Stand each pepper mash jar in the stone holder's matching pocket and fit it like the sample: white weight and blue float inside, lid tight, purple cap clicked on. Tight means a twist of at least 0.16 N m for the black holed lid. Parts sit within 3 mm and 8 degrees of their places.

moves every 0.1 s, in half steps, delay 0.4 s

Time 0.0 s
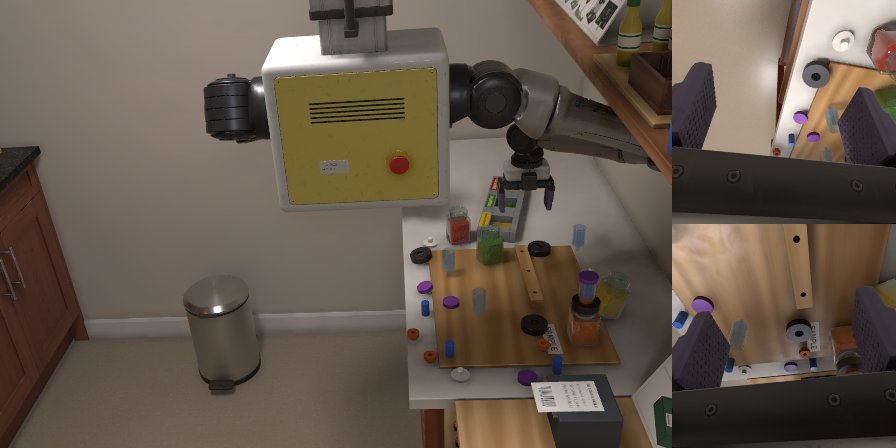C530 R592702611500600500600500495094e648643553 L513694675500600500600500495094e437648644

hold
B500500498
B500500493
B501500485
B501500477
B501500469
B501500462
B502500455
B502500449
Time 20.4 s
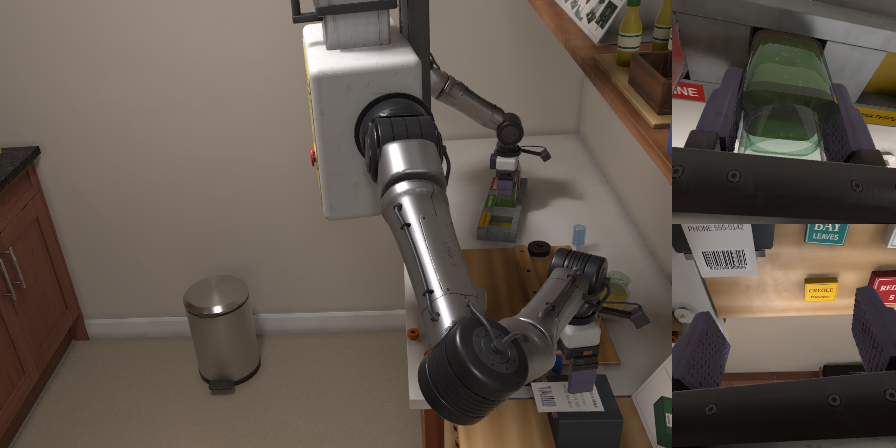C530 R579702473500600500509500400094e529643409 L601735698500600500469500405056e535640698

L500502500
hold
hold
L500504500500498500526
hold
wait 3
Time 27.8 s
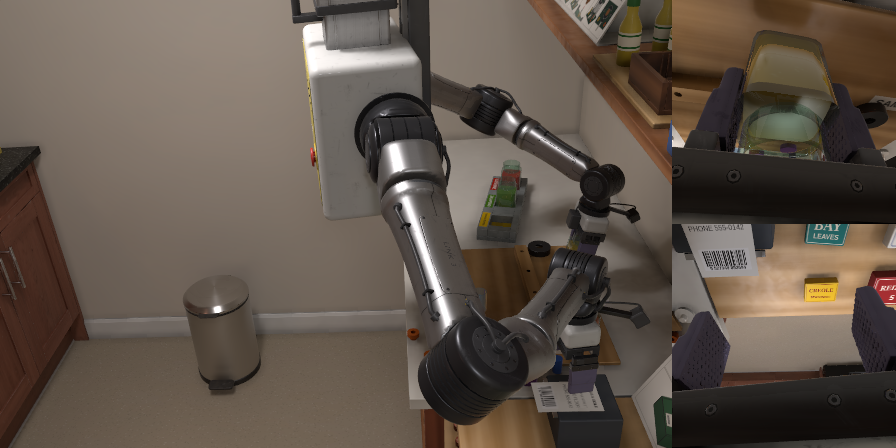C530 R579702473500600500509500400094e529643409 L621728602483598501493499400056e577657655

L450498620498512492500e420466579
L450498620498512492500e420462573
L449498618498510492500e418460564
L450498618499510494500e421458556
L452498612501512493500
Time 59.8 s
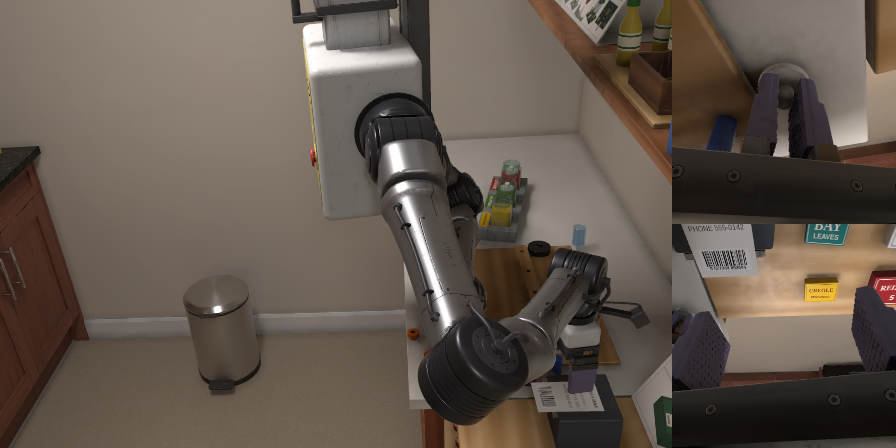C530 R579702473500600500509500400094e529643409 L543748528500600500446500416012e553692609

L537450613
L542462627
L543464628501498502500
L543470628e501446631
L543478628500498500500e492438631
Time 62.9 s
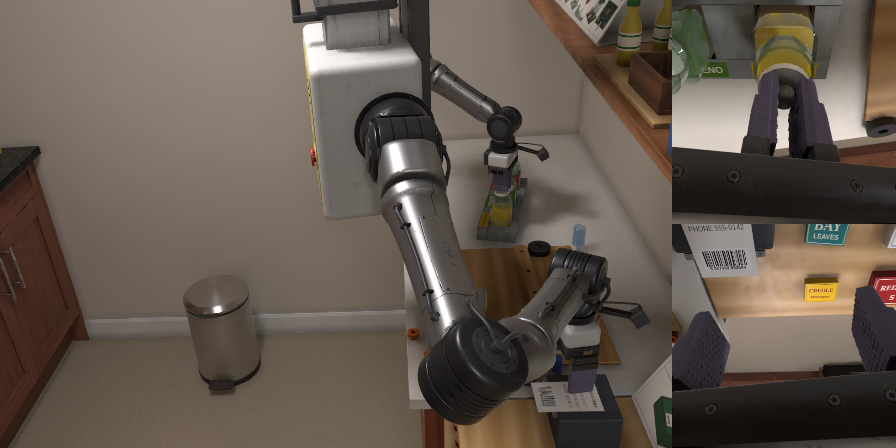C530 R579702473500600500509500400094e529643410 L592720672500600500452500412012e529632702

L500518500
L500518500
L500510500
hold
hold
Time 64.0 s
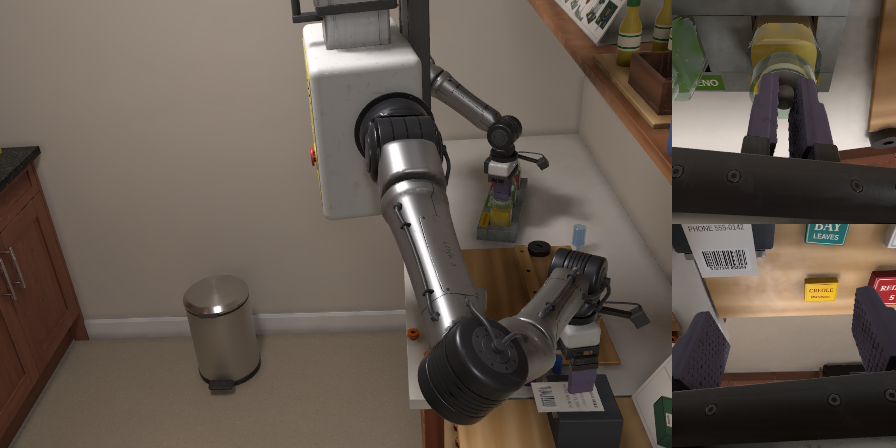C530 R579702473500600500509500400094e529643410 L592726672500600500452500412012e531635701

hold
L503490496
L505472491
L515466475500496500540
L527480451500486500540
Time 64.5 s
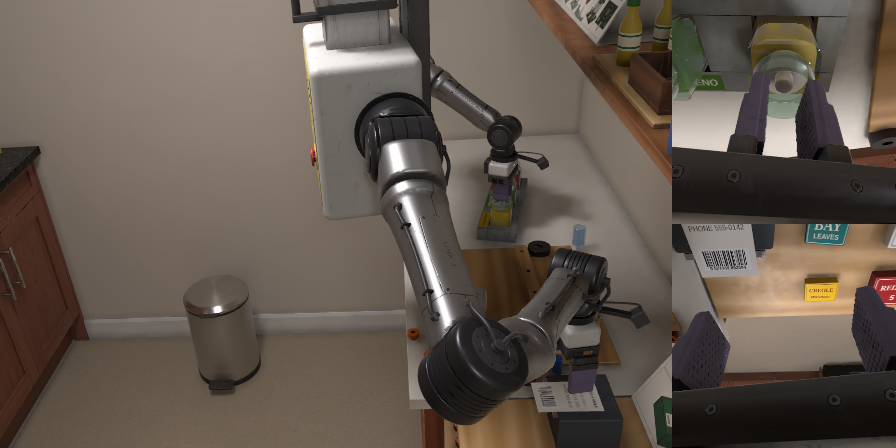C530 R579702473500600500509500400094e529643410 L592726672500600500453500412023e531635701

L540498427500472500540e553524476
L547508413500456500540e565530468
L547524415500448500540
L539552425500452500535
L534572437500458500500
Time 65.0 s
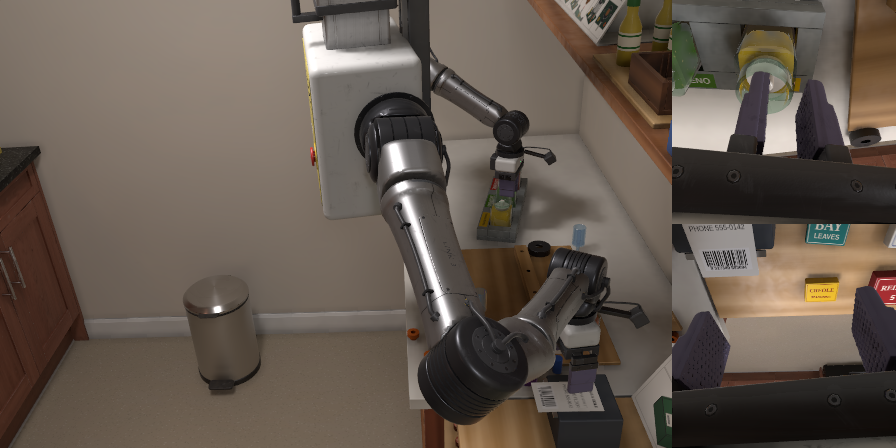C530 R579702473500600500509500400094e529643410 L596721665500600500459500409025e533635700

L528580444500464500500
L526572452500470500500
L518554464500478500500
L511532481499488498500
L505512493499494498500
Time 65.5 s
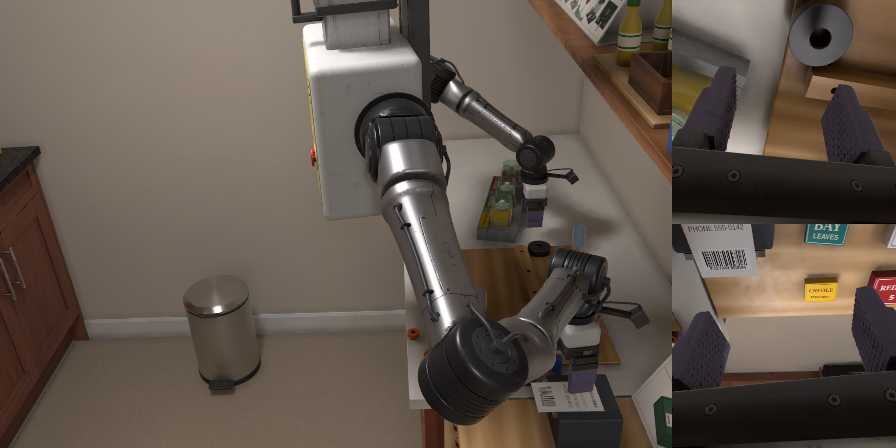C530 R579702473500600500509500400094e529643410 L607732645500600500498500400070e548646690

L500504500
hold
hold
L498514501
L500530500
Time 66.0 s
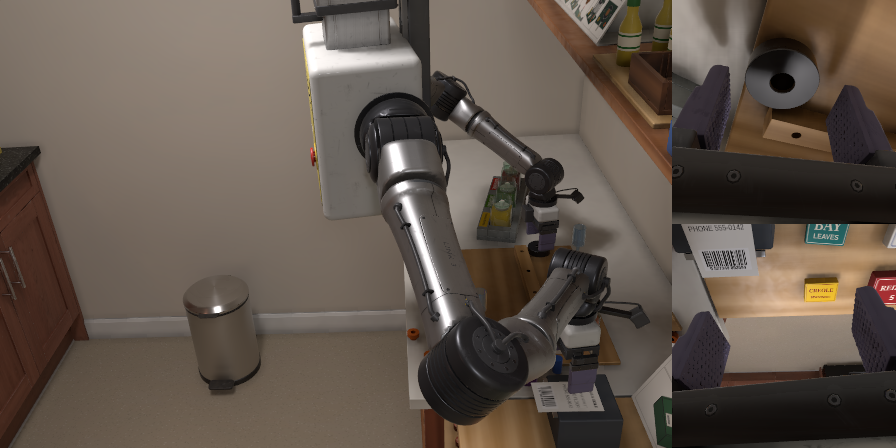C530 R579702473500600500509500400094e529643410 L610742639500600500513500401073e553655681

L500538500
L500532500500500500496
L499518503
hold
hold
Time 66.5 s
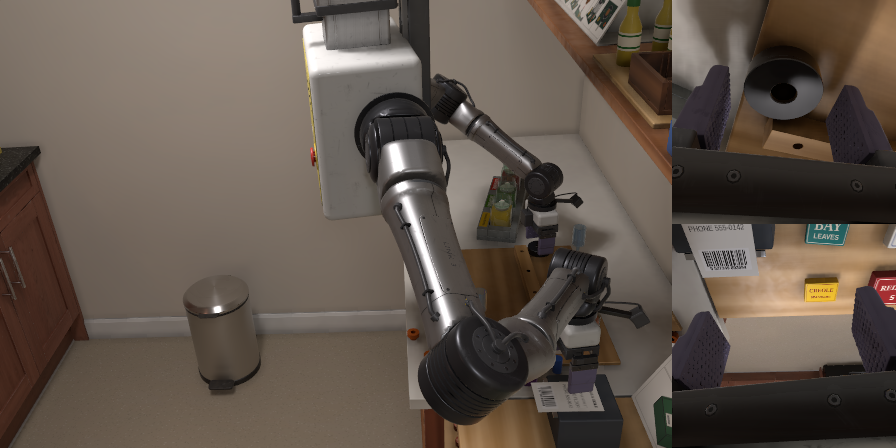C530 R579702473500600500509500400094e529643410 L610747639500600500513500401073e553657680

L500500500502502499496
hold
L500500500500500500496
hold
L500500500500500500496
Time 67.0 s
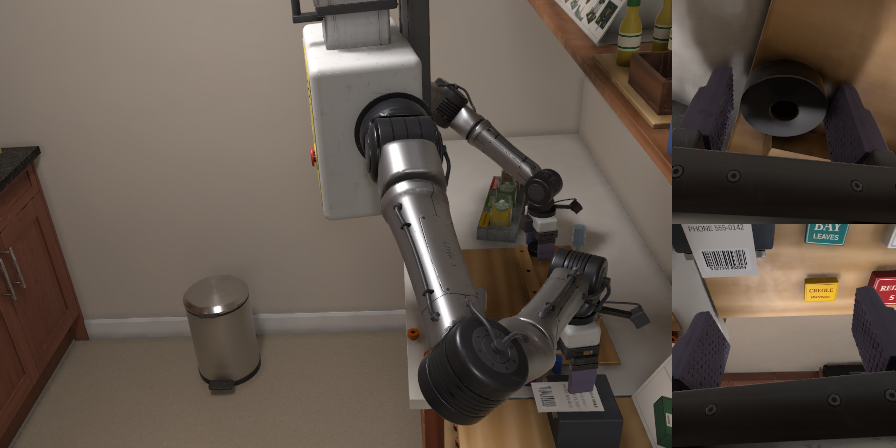C530 R579702473500600500509500400094e529643409 L610750639500600500513500401067e554659678

hold
L500500500500500500496
hold
L500500500500500500496
hold
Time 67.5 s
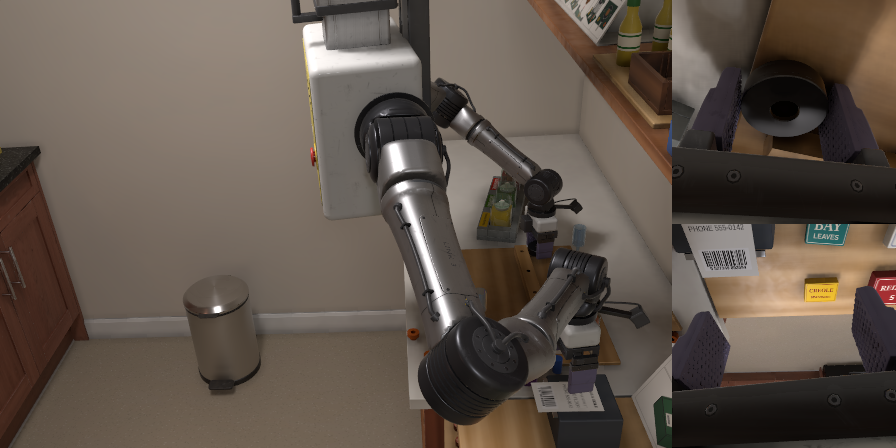C530 R579702473500600500509500400094e529643409 L610750639500600500512500401059e554659678

L500496500
L502474499
L502450504e500470522
L500430522e491456536
L499422547e480448545
L499422576
L500426596
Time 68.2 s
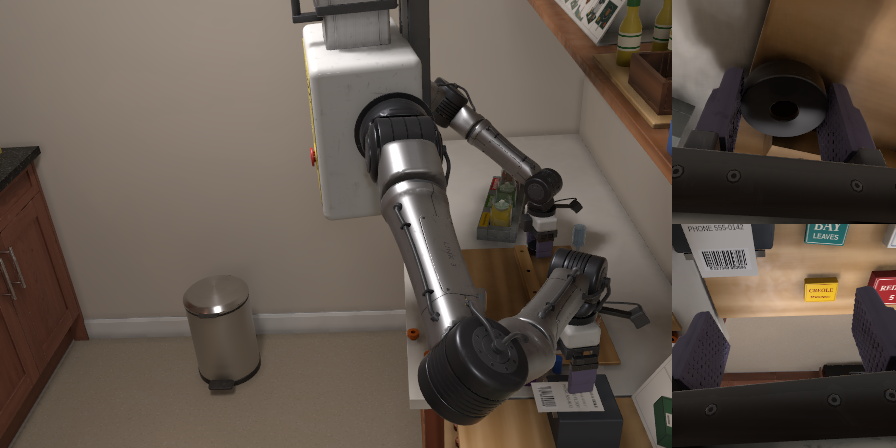C530 R579702473500600500509500400094e529643409 L610748639500600500512500401056e554658679

L499430607500496500500
L497438613500486500500
L499460621500464500500
L498484628500442500500
L497500631500430500500e478484513
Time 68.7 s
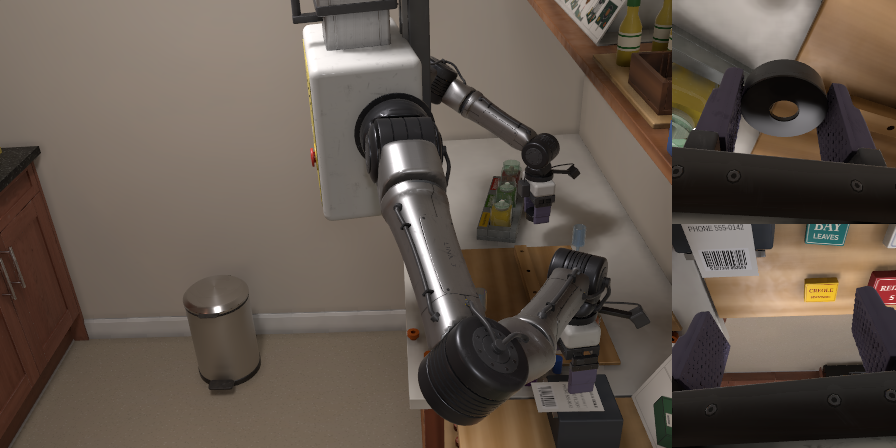C530 R579702473500600500509500400094e529643409 L610729653500600500512500401056e548645690

L500500631500426500500e486486509
L500500631500426500500
L499500630500428500500
L498500623502432499500
L499502612502438499500
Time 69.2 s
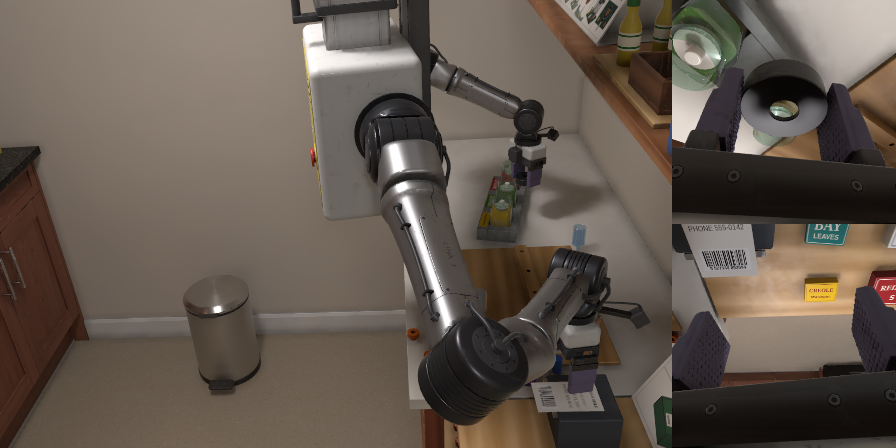C530 R579702473500600500509500400094e529643409 L610720685500600500547500412056e538637698

L499512580503454501500
L498522550501472502500
L501518520500488500500
hold
L500500500
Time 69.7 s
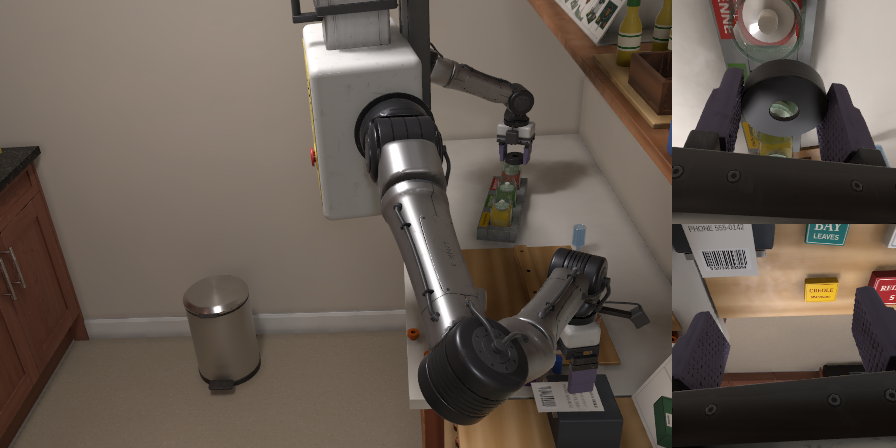C530 R579702473500600500509500400094e529643409 L610720717500600499590499456056e539638697

hold
hold
L501504497
L501508497
L500512500
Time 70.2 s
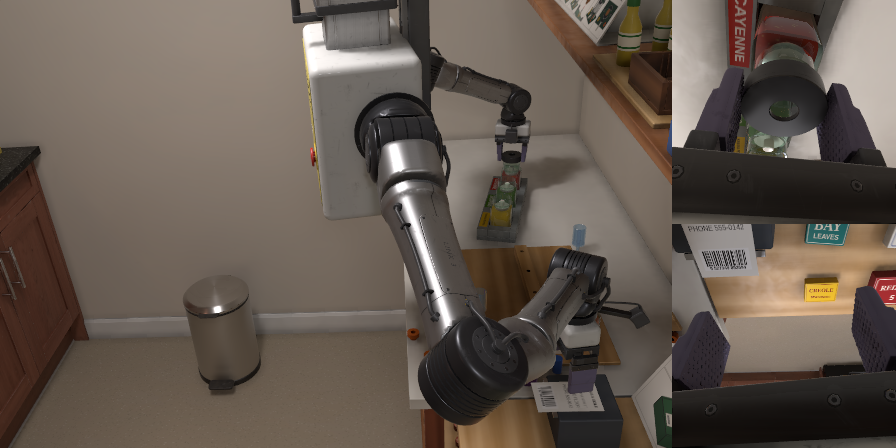C530 R579702473500600500509500400094e529643409 L609723724500600500595500469056e542641695

L500512500
L500514500
L500514500
L500516500
L500514500502506499500
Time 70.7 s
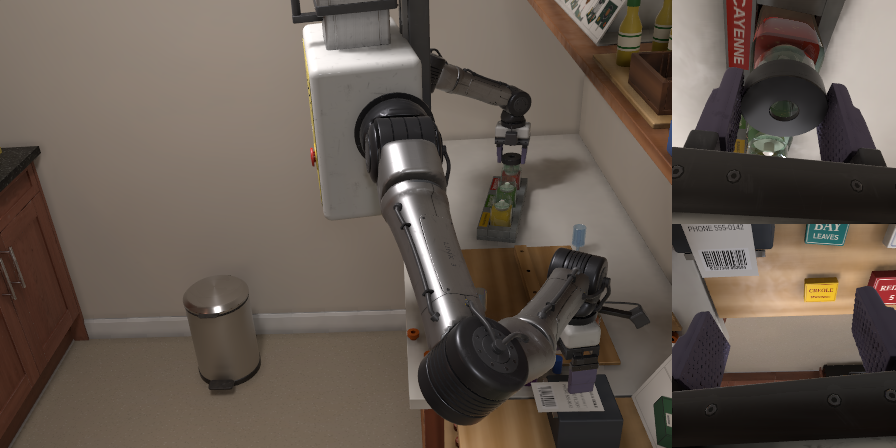C530 R579702473500600500509500400094e529643409 L609725724500600500595500469056e543642694

L500510500502542499500
L500508500500580500500e505500497
L500508500500600500500e507500496
L500508500500604500500e507502496
L499508498500604500500
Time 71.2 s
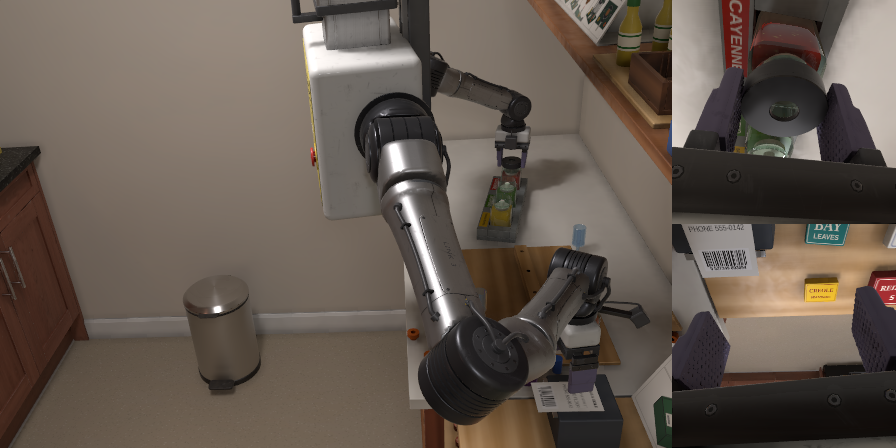C530 R579702473500600500509500400094e529643409 L610728724500600500594500465056e544644693

L499508498503604501500
L499508498502604499500
L499508498500606500500
L499506498501606502500
L501506497501606502500
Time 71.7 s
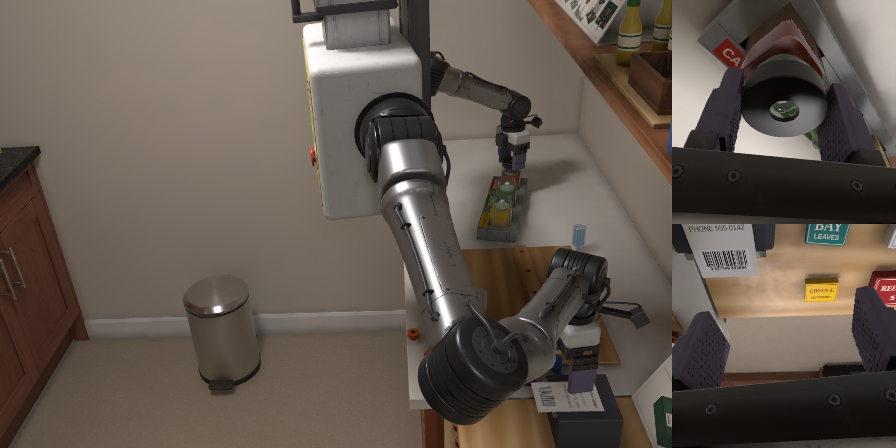C530 R579702473500600500509500400094e529643410 L610728724500600500533500405056e544643693

L499506498500606500500e506498499
L499506498500604500500
L499506498500604500500
L498506496500604500500
L500506496500606500500
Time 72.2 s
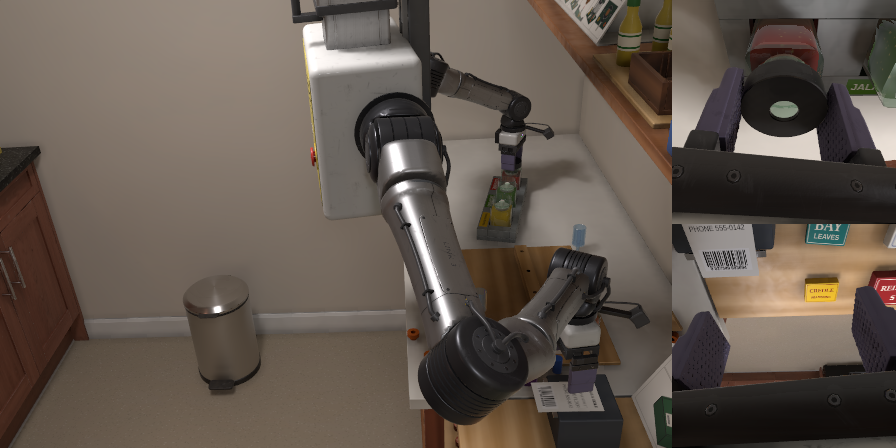C530 R579702473500600500509500400094e529643410 L610728724500600500443500418056e544644693

L498506496500606500500
L498504496500604500500
L498504496500604500500
L498504496500606500500e503496501
L499504498500598500500
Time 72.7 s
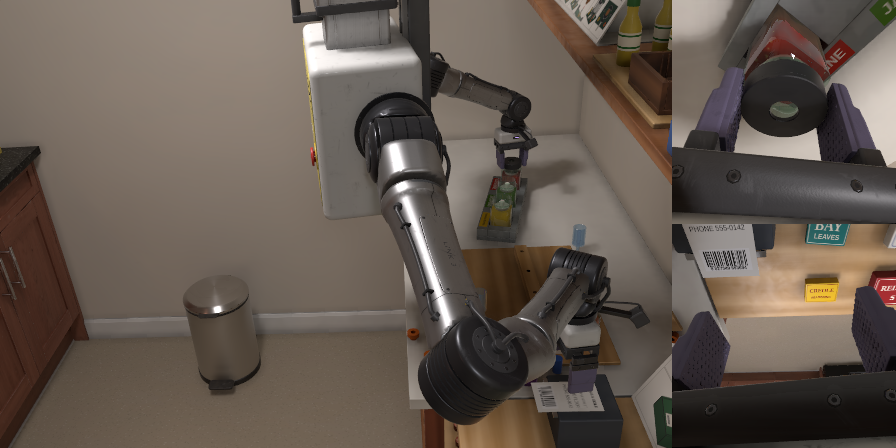C530 R579702473500600500509500400094e529643410 L610728724500600500400500496056e544644693

L499504498500564500500
hold
hold
hold
L498502496
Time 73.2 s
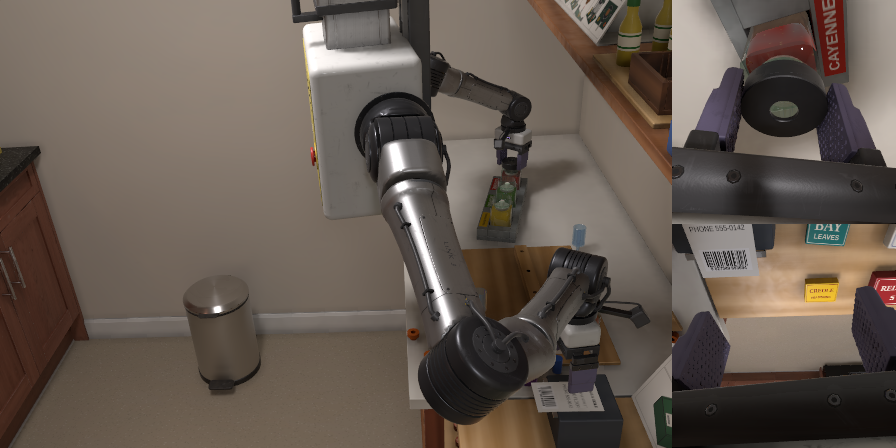C530 R579702473500600500509500400094e529643410 L610728724500600500433500575056e545644693

L498502496500502500510
hold
L499502498498500501500
hold
hold
hold
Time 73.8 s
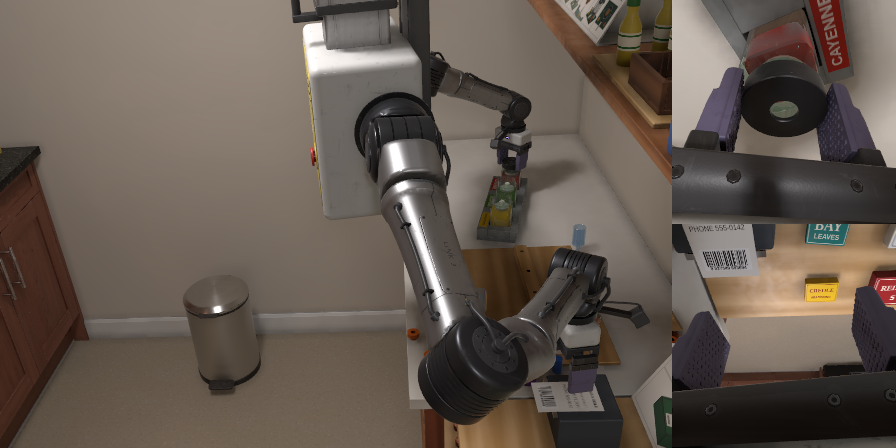C530 R579702473500600500509500400094e529643410 L610728724500600501437500578056e544644693

L500498500500492500500
L500498500500456500500
L498500501500416500500
L498500501500394500500
L500500500500390500500
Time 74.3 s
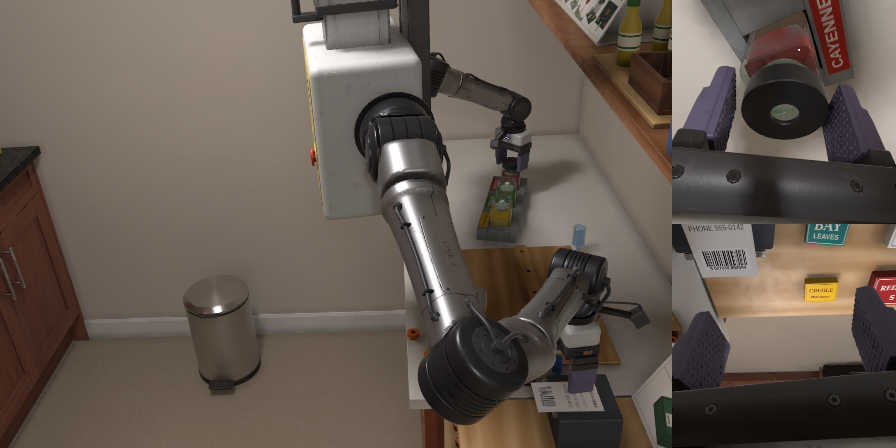C530 R579702473500600500509500400094e529643410 L610729724500600500437500577066e545644692

L500500500500390500500e503496501
L500500500500390500500
L501500502500390500500
L500500500500390500500
L500500500500390500500
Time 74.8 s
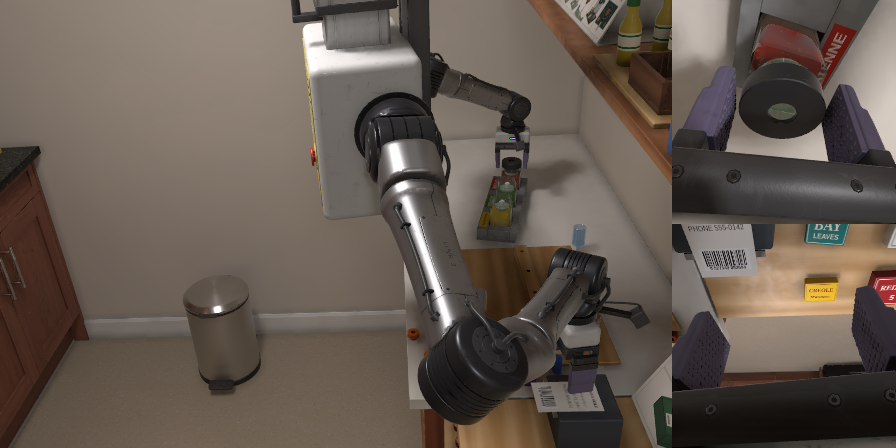C530 R579702473500600500509500400094e529643410 L609728724500600500400500510066e544644693

L500500500500390500500e501496502
L500500500500390500500
L500500500500388500500
L500500500500390500500
L500500500500390500500
